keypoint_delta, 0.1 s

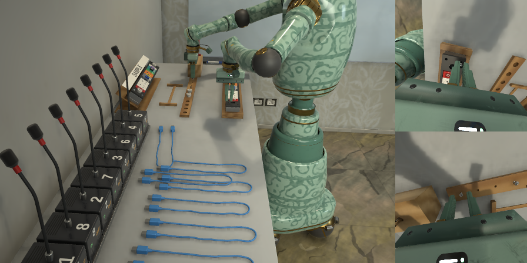R -16 635 1834, 0 100 0, -7 0 -100, 27. L 138 592 1423, 0 100 0, -100 0 7, 8. Base. Camera 1474, 1 47 88, 100 -1 0

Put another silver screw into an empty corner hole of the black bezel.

R500510500500500499500500499 L500506500507500499492501500 B500500500
